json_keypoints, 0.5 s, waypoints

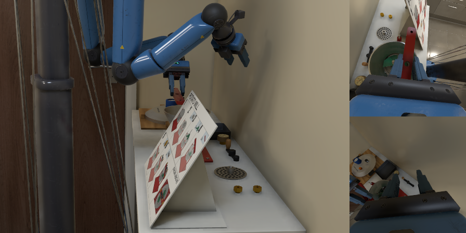R 412 -315 363, 70 33 -64, 42 -91 0, 47. L 296 -124 229, -27 -62 -73, -92 40 1, 28. Base. Camera -466 -1429 537, 48 84 -26, 87 -49 4
{"right": {"points": [328.2, -353.6, 439.7, 397.7, -284.3, 363.0, 425.8, -344.9, 362.9]}, "left": {"points": [329.0, -48.9, 317.3, 274.4, -114.3, 229.5, 318.3, -133.2, 229.2]}, "base": [0.0, 0.0, 0.000]}

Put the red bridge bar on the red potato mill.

{"right": {"points": [327.3, -352.9, 440.2, 396.8, -283.6, 363.5, 425.0, -344.2, 363.4]}, "left": {"points": [335.9, -55.4, 319.7, 294.7, -126.8, 232.0, 313.1, -134.6, 231.9]}, "base": [0.0, 0.1, 0.000]}
